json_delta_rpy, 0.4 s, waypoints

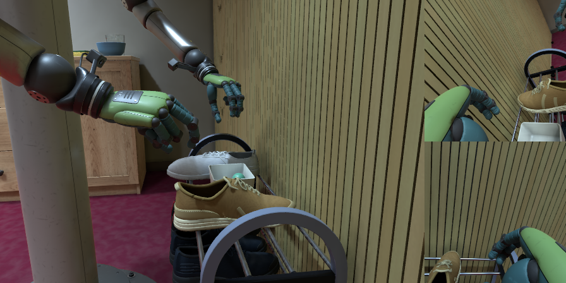R 362 -122 602, 37 45 -81, 93 -11 36, 34, tips 15 23 124, 23 72 126, 6 71 125, -10 40 67, -21 39 60. L 386 215 602, 21 -28 -94, -76 56 -34, 50, tips 15 -14 124, 21 -79 125, 4 -80 125, -9 -33 67, -19 -31 67. Camera 536 -641 727, -21 95 -22, 98 21 -2

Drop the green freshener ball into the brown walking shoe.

{"right": {"position": {"x": -30.2, "y": 57.5, "z": -40.3}, "rotation": {"roll": -18.3, "pitch": 2.4, "yaw": 8.4}, "grip": 0.36, "thumb": {"thumb_x": 0.1, "thumb_y": -0.3, "thumb_z": 0.0}, "index": {"index_x": 0.0, "index_y": -0.1, "index_z": 0.0}, "middle": {"middle_x": 0.0, "middle_y": -0.6, "middle_z": 0.1}, "ring": {"ring_x": -0.1, "ring_y": -0.3, "ring_z": -0.4}, "little": {"little_x": 0.2, "little_y": 0.0, "little_z": 0.1}}, "left": {"position": {"x": 4.6, "y": -19.3, "z": -46.4}, "rotation": {"roll": 25.1, "pitch": -4.5, "yaw": -12.5}, "thumb": {"thumb_x": 0.0, "thumb_y": -0.1, "thumb_z": 0.0}, "index": {"index_x": 0.1, "index_y": -0.7, "index_z": 0.3}, "middle": {"middle_x": 0.0, "middle_y": 0.2, "middle_z": 0.0}, "ring": {"ring_x": 0.1, "ring_y": 0.7, "ring_z": 1.0}, "little": {"little_x": 0.6, "little_y": -2.1, "little_z": -4.2}}}
